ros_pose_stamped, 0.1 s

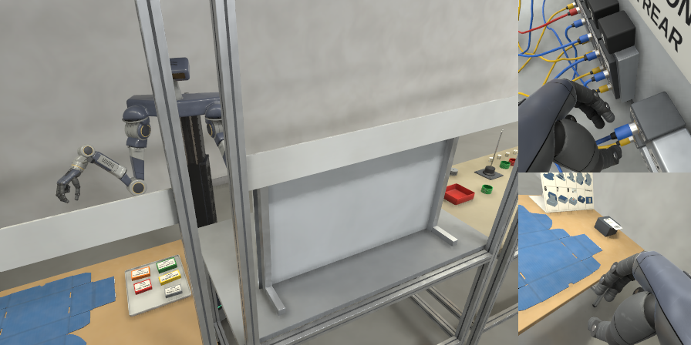R 411 -453 1102, 32 8 -94, 78 -60 21, 28, tips 15 25 124, 24 68 125, 6 68 125, -10 40 66, -21 39 59. L 517 598 1033, 45 -3 -89, 42 -87 24, 28, tips 15 -25 125, 24 -68 125, 6 -68 125, -10 -40 66, -21 -39 59. Base. Camera 1693 519 1917, -88 -6 -48, -5 100 -5
right_pose: {position: {x: 0.4111, y: -0.4526, z: 1.1015}, orientation: {x: 0.878, y: 0.448, z: 0.163, w: 0.037}}
right_gripper: {position: 0.0275}
right_thumb: {thumb_x: 0.0149, thumb_y: 0.0254, thumb_z: 0.1243}
right_index: {index_x: 0.0236, index_y: 0.0680, index_z: 0.1252}
right_middle: {middle_x: 0.0064, middle_y: 0.0679, middle_z: 0.1253}
right_ring: {ring_x: -0.0096, ring_y: 0.0397, ring_z: 0.0663}
right_little: {little_x: -0.0212, little_y: 0.0393, little_z: 0.0593}
left_pose: {position: {x: 0.5172, y: 0.5982, z: 1.0329}, orientation: {x: 0.943, y: 0.241, z: 0.218, w: 0.071}}
left_gripper: {position: 0.0283}
left_thumb: {thumb_x: 0.0150, thumb_y: -0.0250, thumb_z: 0.1246}
left_index: {index_x: 0.0240, index_y: -0.0681, index_z: 0.1255}
left_middle: {middle_x: 0.0065, middle_y: -0.0685, middle_z: 0.1250}
left_ring: {ring_x: -0.0101, ring_y: -0.0399, ring_z: 0.0658}
left_little: {little_x: -0.0214, little_y: -0.0394, little_z: 0.0593}
base: {forward: 0.0000, left: 0.0000, turn_left: 0.000}

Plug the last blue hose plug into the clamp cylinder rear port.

right_pose: {position: {x: 0.4106, y: -0.4527, z: 1.1016}, orientation: {x: 0.878, y: 0.448, z: 0.164, w: 0.037}}
right_gripper: {position: 0.0274}
right_thumb: {thumb_x: 0.0149, thumb_y: 0.0252, thumb_z: 0.1245}
right_index: {index_x: 0.0236, index_y: 0.0681, index_z: 0.1252}
right_middle: {middle_x: 0.0064, middle_y: 0.0678, middle_z: 0.1253}
right_ring: {ring_x: -0.0097, ring_y: 0.0397, ring_z: 0.0664}
right_little: {little_x: -0.0210, little_y: 0.0392, little_z: 0.0593}
left_pose: {position: {x: 0.4984, y: 0.5954, z: 1.0599}, orientation: {x: 0.945, y: 0.237, z: 0.217, w: 0.069}}
left_gripper: {position: 0.0276}
left_thumb: {thumb_x: 0.0148, thumb_y: -0.0248, thumb_z: 0.1245}
left_index: {index_x: 0.0243, index_y: -0.0683, index_z: 0.1251}
left_middle: {middle_x: 0.0067, middle_y: -0.0685, middle_z: 0.1249}
left_ring: {ring_x: -0.0103, ring_y: -0.0400, ring_z: 0.0657}
left_little: {little_x: -0.0211, little_y: -0.0388, little_z: 0.0587}
base: {forward: 0.0002, left: 0.0001, turn_left: 0.000}
